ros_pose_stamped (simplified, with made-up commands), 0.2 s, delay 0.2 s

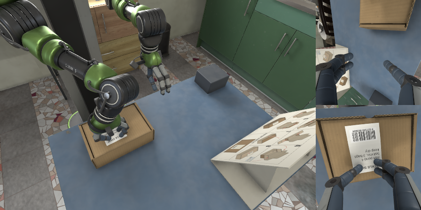R 510 -28 96, -15 15 -98, 4 99 14, 25, tips 0 -22 145, 12 20 147, -12 20 147. L 446 193 155, 56 -1 -83, -83 1 -56, 70, tips 0 44 145, 12 -43 146, -12 -43 147. Base. Camera 852 -83 640, -53 36 -77, 53 85 3
right_pose: {position: {x: 0.5099, y: -0.0281, z: 0.0956}, orientation: {x: -0.015, y: -0.994, z: -0.072, w: 0.075}}
right_gripper: {position: 0.0249}
right_thumb: {thumb_x: 0.0000, thumb_y: -0.0216, thumb_z: 0.1454}
right_index: {index_x: 0.0115, index_y: 0.0204, index_z: 0.1468}
right_middle: {middle_x: -0.0115, middle_y: 0.0204, middle_z: 0.1467}
left_pose: {position: {x: 0.4464, y: 0.1930, z: 0.1553}, orientation: {x: -0.671, y: 0.681, z: -0.210, w: 0.206}}
left_gripper: {position: 0.0696}
left_thumb: {thumb_x: 0.0000, thumb_y: 0.0440, thumb_z: 0.1451}
left_index: {index_x: 0.0115, index_y: -0.0428, index_z: 0.1463}
left_middle: {middle_x: -0.0115, middle_y: -0.0427, middle_z: 0.1466}
base: {forward: 0.0000, left: 0.0000, turn_left: 0.000}

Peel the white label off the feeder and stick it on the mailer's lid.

right_pose: {position: {x: 0.5077, y: -0.0280, z: 0.0857}, orientation: {x: -0.013, y: -0.994, z: -0.079, w: 0.078}}
right_gripper: {position: 0.0337}
right_thumb: {thumb_x: 0.0000, thumb_y: -0.0303, thumb_z: 0.1483}
right_index: {index_x: 0.0115, index_y: 0.0206, index_z: 0.1465}
right_middle: {middle_x: -0.0115, middle_y: 0.0206, middle_z: 0.1463}
left_pose: {position: {x: 0.4472, y: 0.1931, z: 0.1547}, orientation: {x: -0.671, y: 0.681, z: -0.210, w: 0.206}}
left_gripper: {position: 0.0702}
left_thumb: {thumb_x: 0.0000, thumb_y: 0.0442, thumb_z: 0.1451}
left_index: {index_x: 0.0115, index_y: -0.0432, index_z: 0.1463}
left_middle: {middle_x: -0.0115, middle_y: -0.0432, middle_z: 0.1465}
